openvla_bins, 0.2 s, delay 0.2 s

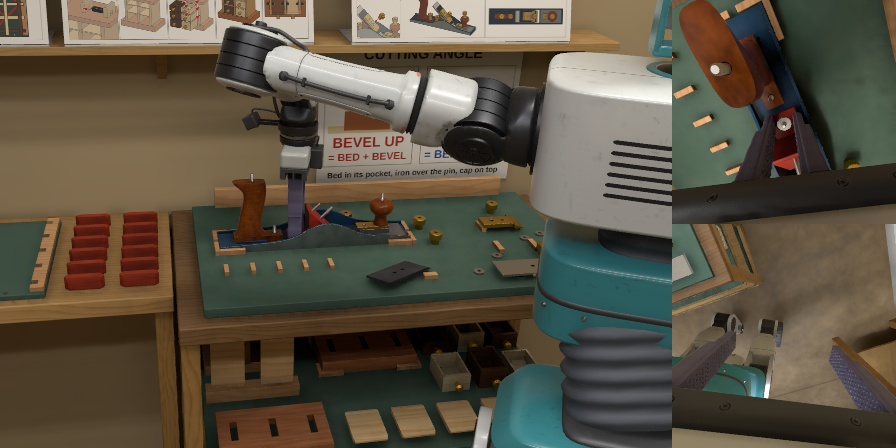R 667 -98 1173, -4 91 42, 96 15 -23, 128. L -73 6 1488, -4 90 43, 6 -42 90, 25. Base. Camera 682, 4 -91 -42

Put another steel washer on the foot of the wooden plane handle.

128 128 128 128 128 128 255 129 112 120 130 127 128 49 128 128 128
